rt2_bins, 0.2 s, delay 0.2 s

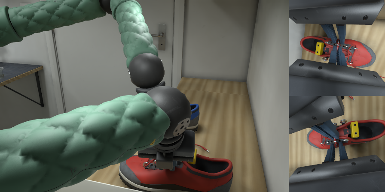R 836 -132 97, 0 47 -88, 100 0 0, 14. L 835 -95 101, 29 -32 -90, -93 11 -34, 4. Base. Camera 862 -610 467, -15 91 -38, 99 15 -1

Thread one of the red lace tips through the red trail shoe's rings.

0 128 129 128 126 128 128 254 128 128 128 128 128 128 254 128 128 128
